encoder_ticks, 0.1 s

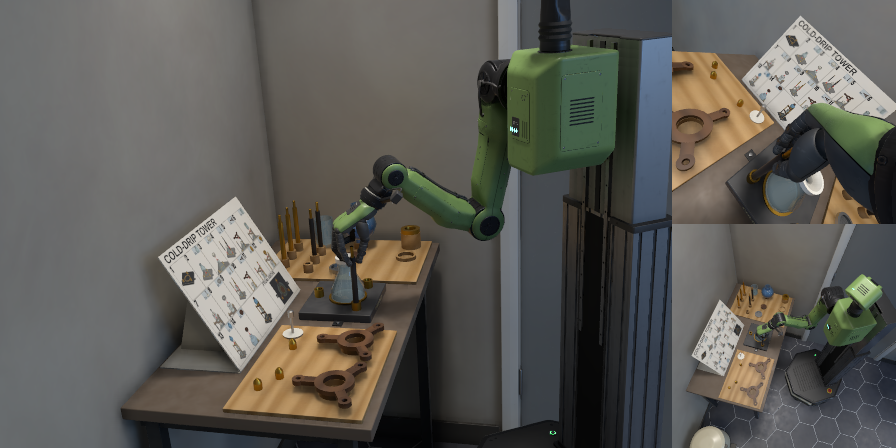R joints 3 7 127 -94 12, 458 -195 143, 0 0 -100, 99 -17 0, 9, tips 15 33 125, 25 57 126, 7 58 126, -10 40 59. Torso joints 702. Base. Camera 894 1344 780, -24 -92 -32, -96 28 -8
2081,2126,3494,984,2182,9,15,33,125,25,57,126,7,58,126,-10,40,59,702,0,0,2048

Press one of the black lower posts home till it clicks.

2098,2126,3509,949,2180,20,15,26,125,25,66,126,7,65,126,-10,40,61,702,0,0,2048
